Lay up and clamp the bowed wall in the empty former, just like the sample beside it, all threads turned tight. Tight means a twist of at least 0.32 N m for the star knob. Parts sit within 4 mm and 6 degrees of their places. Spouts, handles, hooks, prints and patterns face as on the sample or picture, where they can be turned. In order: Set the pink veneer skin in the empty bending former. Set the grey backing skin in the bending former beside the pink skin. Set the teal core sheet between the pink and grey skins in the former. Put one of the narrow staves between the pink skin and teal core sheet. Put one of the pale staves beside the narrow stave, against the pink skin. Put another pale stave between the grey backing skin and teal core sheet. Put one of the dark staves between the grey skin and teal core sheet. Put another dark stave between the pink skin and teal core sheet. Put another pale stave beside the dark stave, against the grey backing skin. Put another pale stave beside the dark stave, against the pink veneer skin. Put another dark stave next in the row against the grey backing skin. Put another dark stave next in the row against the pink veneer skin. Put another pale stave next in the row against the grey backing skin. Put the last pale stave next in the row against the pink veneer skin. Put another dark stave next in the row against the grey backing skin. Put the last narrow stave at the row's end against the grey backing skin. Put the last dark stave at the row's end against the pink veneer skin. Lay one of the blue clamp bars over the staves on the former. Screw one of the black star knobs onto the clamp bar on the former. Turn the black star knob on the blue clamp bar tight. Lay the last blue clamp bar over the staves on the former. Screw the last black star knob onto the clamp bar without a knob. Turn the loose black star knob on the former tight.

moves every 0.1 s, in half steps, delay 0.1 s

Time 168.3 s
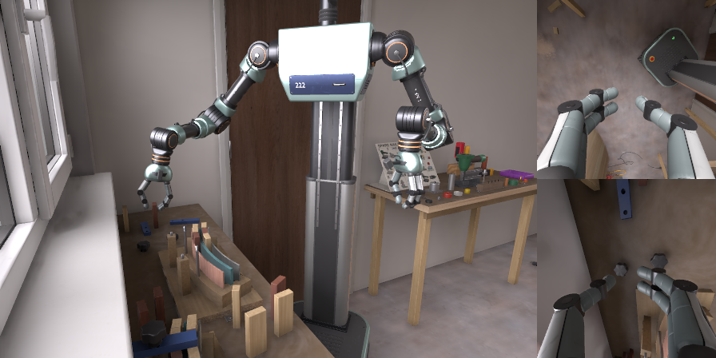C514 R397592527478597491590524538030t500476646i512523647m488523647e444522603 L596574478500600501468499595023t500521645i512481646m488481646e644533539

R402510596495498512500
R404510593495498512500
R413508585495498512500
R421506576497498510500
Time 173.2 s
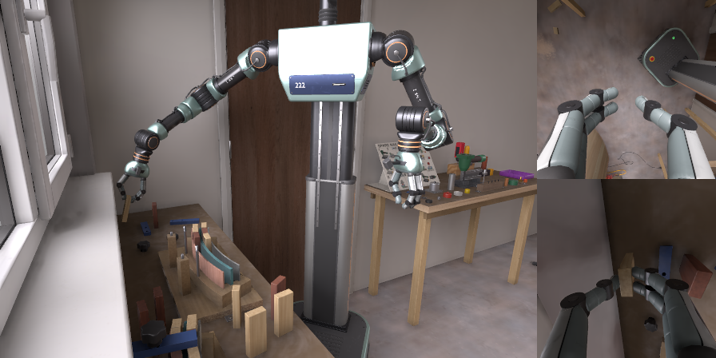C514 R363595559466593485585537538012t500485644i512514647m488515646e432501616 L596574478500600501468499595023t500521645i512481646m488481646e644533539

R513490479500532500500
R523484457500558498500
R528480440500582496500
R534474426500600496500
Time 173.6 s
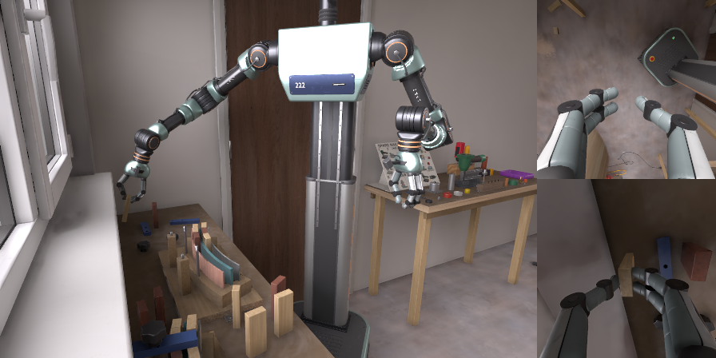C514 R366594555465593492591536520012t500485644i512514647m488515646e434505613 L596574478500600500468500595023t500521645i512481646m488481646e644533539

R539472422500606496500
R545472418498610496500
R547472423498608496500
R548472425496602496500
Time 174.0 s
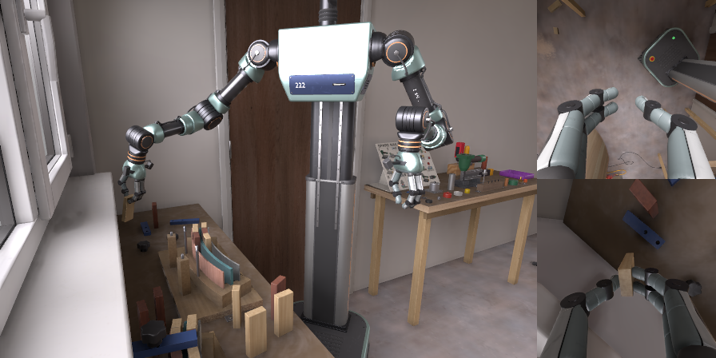C514 R373589539471594516582533454012t500485644i512514647m488515646e439520591 L596574478500600501468499595023t500521645i512481646m488481646e644533539

R546472429496594496500
R548472429494592498500
R550472431494588498500
R554474435494582500500
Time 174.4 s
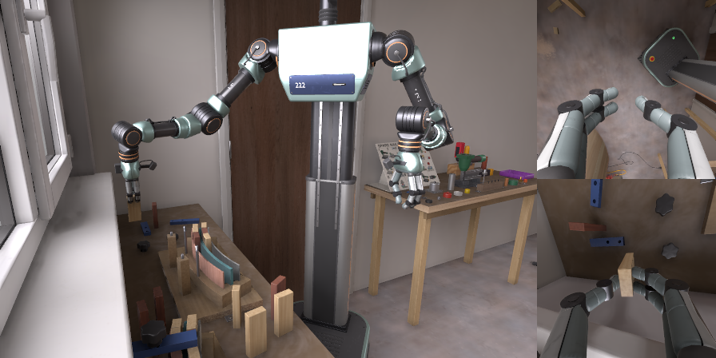C514 R383584524490596527535529411012t500485644i512514647m488515646e441520568 L596574478500600501468499595023t500521645i512481646m488481646e644533539

R554474437494578500500t500513495m500487494
R556474439494572500500
R556472439494570502500
R560472441494564502500
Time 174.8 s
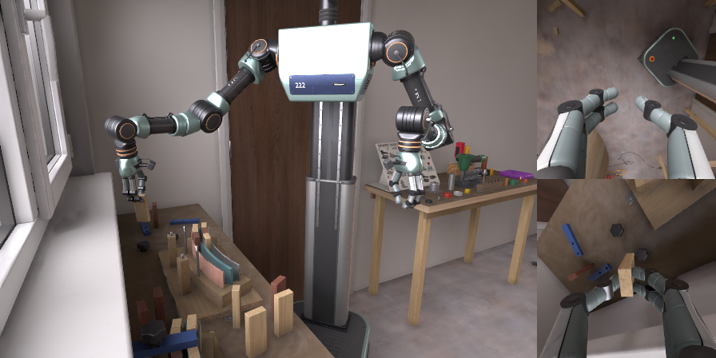C514 R394579510506597525482525405012t500485644i512514647m488514646e442517556 L596574478500600501468499595023t500521645i512481646m488481646e644533539

R559472443494560502500
R564474442494556502500
R565474444494552504500
R567474448496546504500
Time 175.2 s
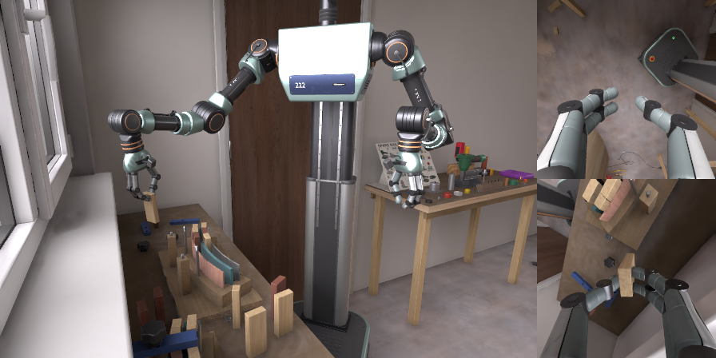C514 R406574498513598517443521421012t500485644i512514647m488514646e446518552 L596574478500600501468499595023t500521645i512481646m488481646e645533539

R569472448496542504500
R569474450496538504500
R571476452496534504500
R573482454496528504500
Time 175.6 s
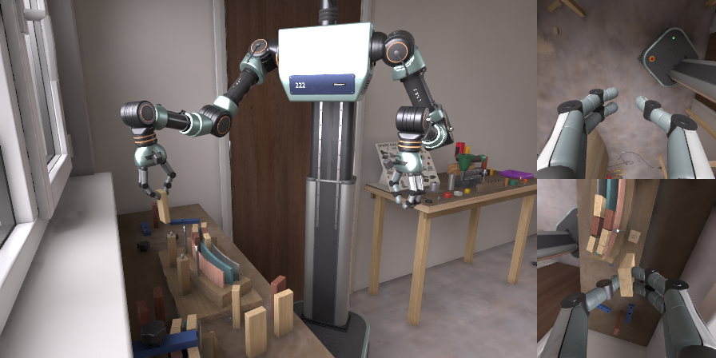C514 R420568486515598509421517441012t500485644i512514647m488514646e453522548 L596574478500600501468499595023t500521645i512481646m488481646e645533539

R575486452498524504500
R577496454498520504500
R577502454496516506500
R570518464
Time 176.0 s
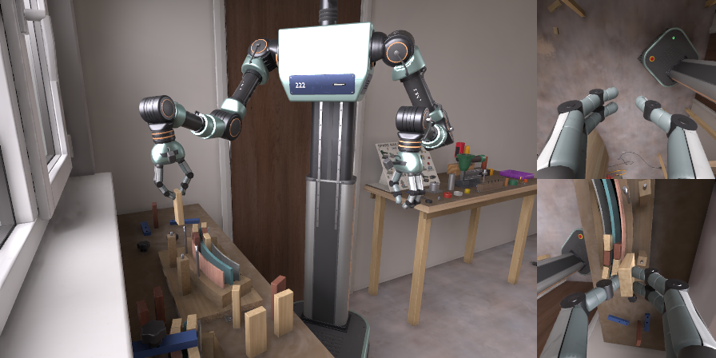C514 R436566476513599505411514456012t500485644i512514647m488514646e463524543 L596574478500600501468499595023t500521645i512481646m488481646e644533539

R564530470498504504500
R547538479
R527532488498502502500
R510518497
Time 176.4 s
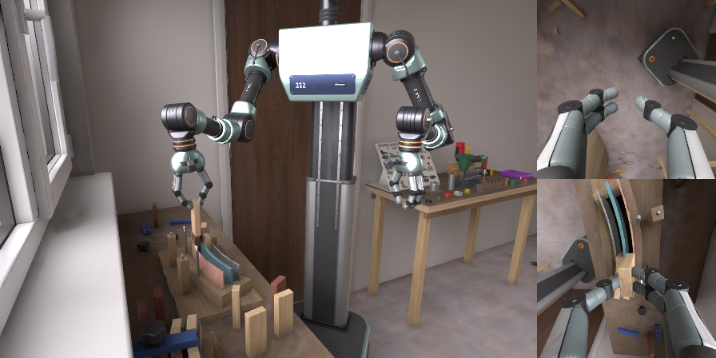C514 R448572469510599503409511460012t500485644i512514647m488514646e473527540 L597574478500600501468499595023t500521645i512481646m488481646e644533539

hold
hold
hold
hold
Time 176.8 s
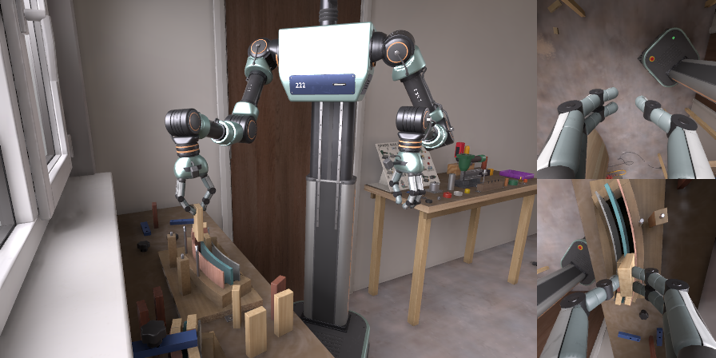C514 R450574468510599502409510460012t500485644i512514647m488514646e475527540 L597574478500600501468499595023t500521645i512481646m488481646e645533539

Ri500485493
hold
R498498504
hold
hold
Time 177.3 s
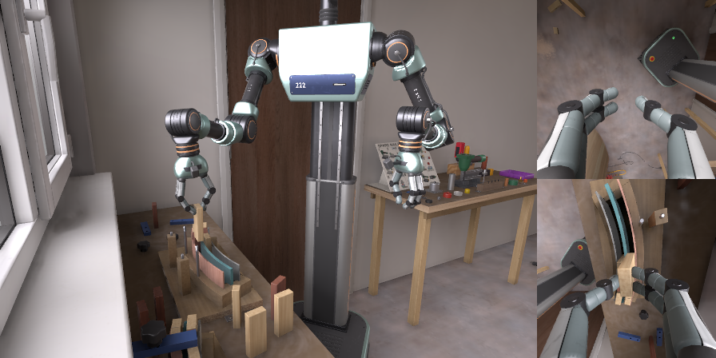C514 R450574468510599502409510460012t500485645i512513646m488514646e475527540 L597574478500600501468499595023t500521645i512481646m488481646e645533539

hold
R492484504500494500500
R478472507500484500500
R453460513500466500500
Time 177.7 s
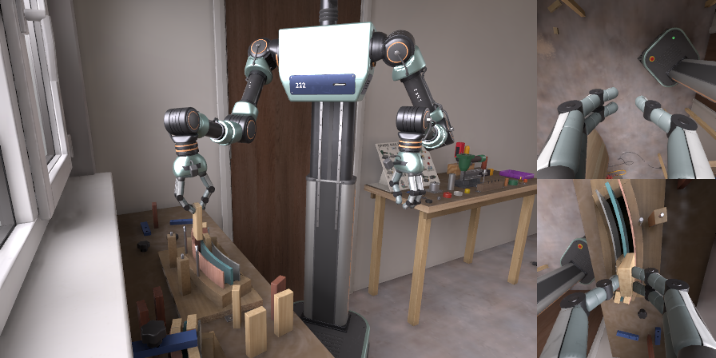C514 R448573469510599503410510458012t500485645i512513646m488514646e474527540 L597574478500600501468499595023t500521645i512481646m488481646e645533539

R430460524502446500500
R410476535502428498500
R397496542502418498500
R399512548502416498500
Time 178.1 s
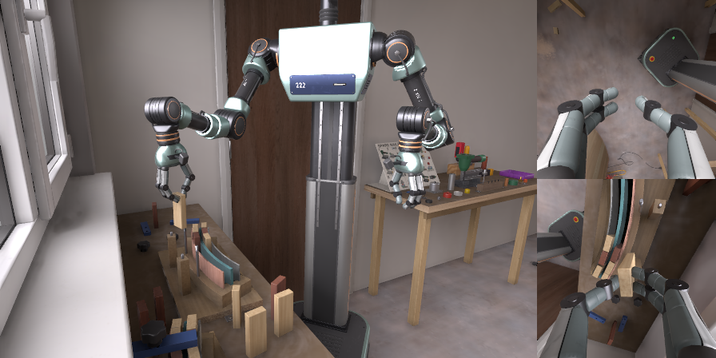C514 R434567474508599507434511426012t500485645i512513646m488514646e465523539 L597574478500600501468499595023t500521645i512481646m488481646e645533539

R403522554502414500500
R421542553500424500500
R431564554500430500500
R435584556502432500500
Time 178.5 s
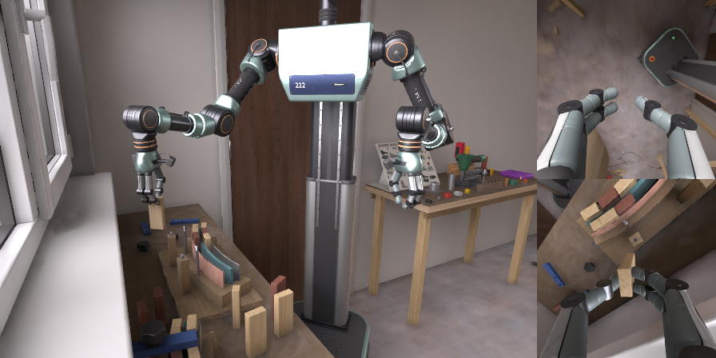C514 R414574484504599511485512402012t500485645i512513646m488514646e455520544 L596574478500600501468499595023t500521645i512481646m488481646e645533539

R434592560502432500500
R442592559502438500500
R453584551500448502500
R472564532500468502500
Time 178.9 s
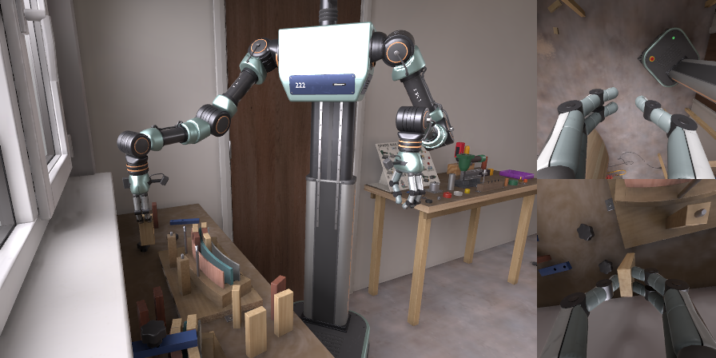C514 R401593495499599513529513405012t500485645i512513646m488514646e450521549 L596574478500600501468499595023t500521645i512481646m488481646e645533539

R489546517500484502500
R500530504
R504524502500498500500
R502516500
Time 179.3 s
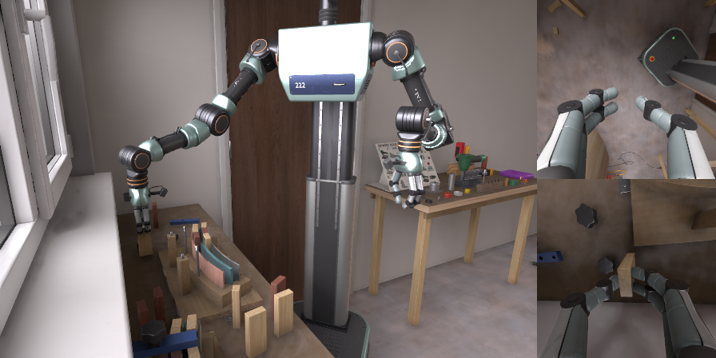C514 R399603499496599513539513409012t500485645i512513646m488514646e450520549 L596574478500600501468499595023t500521645i512481646m488481646e645533539

R500512500
R500506502
hold
hold
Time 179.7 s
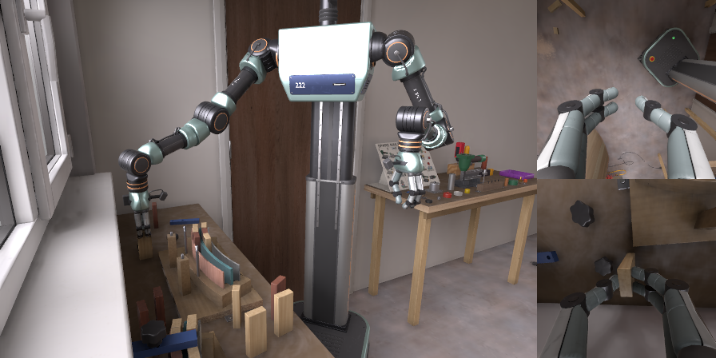C514 R398605498497599513539513409012t500485645i512513646m488514646e450518547 L596574478500600500468499595023t500521645i512481646m488481646e645533539

Rt500510496i500489495m500491496
Rt500503499i500496499m500497499
Rt500499500i500501500m500501500
Rt500498500i500502500m500502500
Rt500497500i500503500m500503500
Ri500503500m500503500
hold
Rt500499500i500504500m500502500
Rt500499500
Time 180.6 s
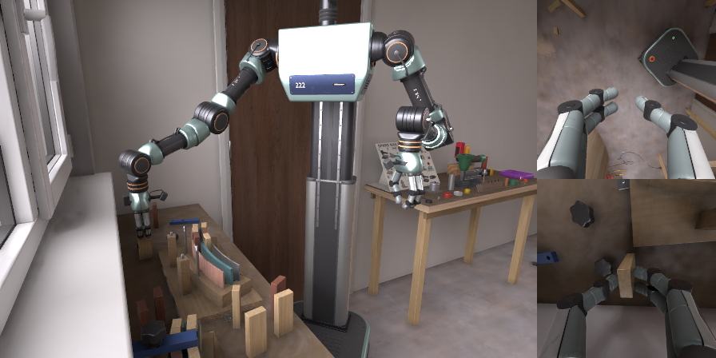C514 R399605498497599513539513409020t500481645i512517647m488518646e450518547 L596574478500600501468499595023t500521645i512481646m488481646e645533539

Rm500502500
Rt500499500
hold
hold
R504492504492498498500
